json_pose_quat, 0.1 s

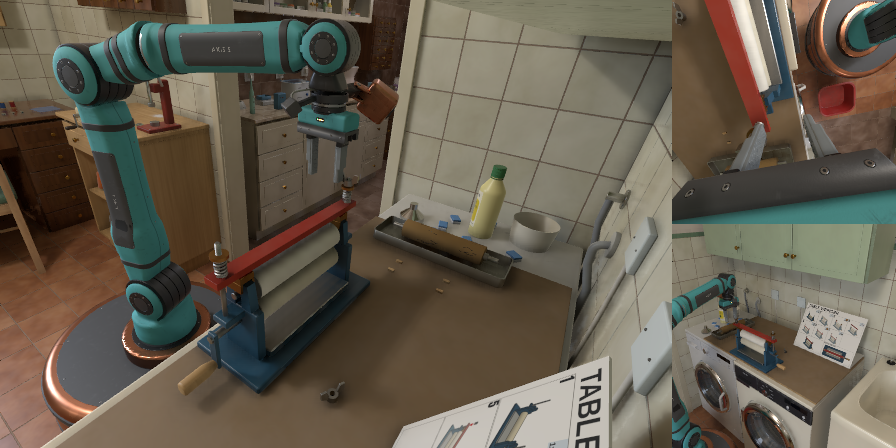R 552 -104 254, 0 0 -100, -87 48 0, 53. Base. Camera 626 -764 510, -6 87 -49, 99 10 7
{"arm": {"position": [0.552, -0.104, 0.254], "rotation": [0.001, -0.508, 0.862, -0.001], "gripper": 0.053}, "base": [0.000, 0.000, 0.000]}

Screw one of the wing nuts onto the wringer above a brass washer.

{"arm": {"position": [0.577, -0.076, 0.254], "rotation": [0.000, -0.508, 0.861, 0.000]}}
